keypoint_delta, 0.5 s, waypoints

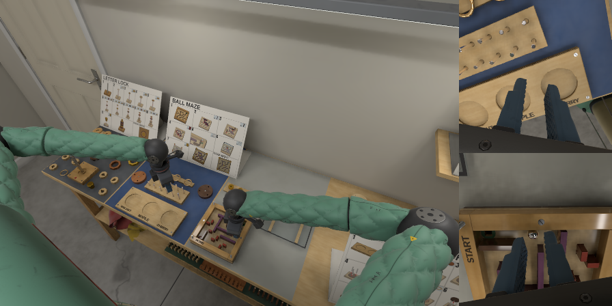R -4 937 462, 0 100 -1, -25 -1 -97, 21. L -279 847 619, 0 100 0, 47 0 -88, 22. Base. Camera 989, -3 73 69, 100 4 0

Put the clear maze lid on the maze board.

R506497486465501498535501501 L500500500 B500500500
